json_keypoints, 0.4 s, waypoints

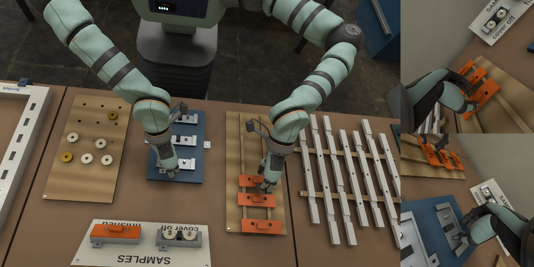R 612 25 45, -9 -4 -100, 92 39 -10, 20, tips 12 23 104, 20 56 105, 6 55 105. L 634 282 51, 0 -1 -100, -100 -3 0, 26, tips 12 -20 104, 20 -58 105, 5 -59 106. Camera 816 52 677, -44 8 -90, -5 99 11
{"right": {"points": [622.5, 29.1, 164.3, 593.5, 17.2, 46.8, 629.8, 32.6, 42.9], "thumb": [12.3, 23.4, 104.0], "index": [19.9, 55.5, 105.4], "middle": [5.7, 55.5, 105.4]}, "left": {"points": [633.9, 282.9, 170.7, 611.1, 281.0, 50.7, 657.0, 282.4, 50.7], "thumb": [12.1, -20.1, 104.5], "index": [20.1, -58.5, 105.2], "middle": [5.1, -58.8, 105.6]}}

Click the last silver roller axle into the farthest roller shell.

{"right": {"points": [623.1, 27.0, 149.6, 593.6, 14.8, 32.1, 630.5, 30.5, 28.2], "thumb": [13.2, 23.1, 104.7], "index": [19.9, 55.6, 105.4], "middle": [5.7, 55.7, 105.5]}, "left": {"points": [633.4, 282.9, 169.6, 610.2, 281.1, 49.6, 656.5, 282.4, 49.6], "thumb": [12.2, -19.8, 104.5], "index": [20.4, -58.8, 105.2], "middle": [5.0, -58.9, 105.5]}}
